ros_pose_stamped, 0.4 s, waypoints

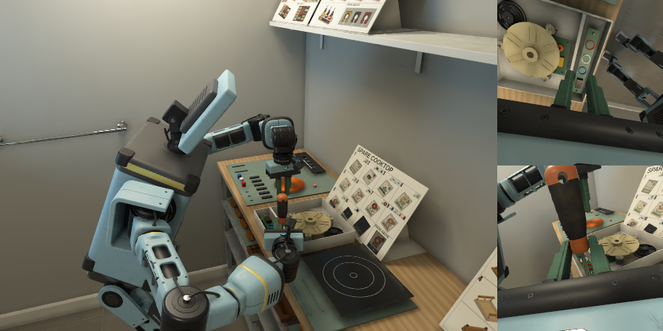R 443 -127 204, 2 100 -1, 100 -2 0, 26. L 454 35 220, 0 0 -100, -94 -34 0, 20. Base. Camera 395 -1115 855, -5 91 -42, 100 3 -4
right_pose: {position: {x: 0.4429, y: -0.1268, z: 0.2045}, orientation: {x: -0.507, y: -0.500, z: -0.502, w: 0.492}}
right_gripper: {position: 0.0263}
left_pose: {position: {x: 0.4535, y: 0.0353, z: 0.2202}, orientation: {x: -0.817, y: 0.576, z: 0.001, w: 0.001}}
left_gripper: {position: 0.0199}
base: {forward: 0.0000, left: 0.0000, turn_left: 0.000}

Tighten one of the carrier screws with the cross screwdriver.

right_pose: {position: {x: 0.4427, y: -0.0705, z: 0.2046}, orientation: {x: -0.505, y: -0.501, z: -0.504, w: 0.490}}
right_gripper: {position: 0.0000}
left_pose: {position: {x: 0.4434, y: 0.0037, z: 0.2428}, orientation: {x: -0.708, y: 0.706, z: 0.000, w: -0.001}}
base: {forward: 0.0000, left: 0.0001, turn_left: 0.000}
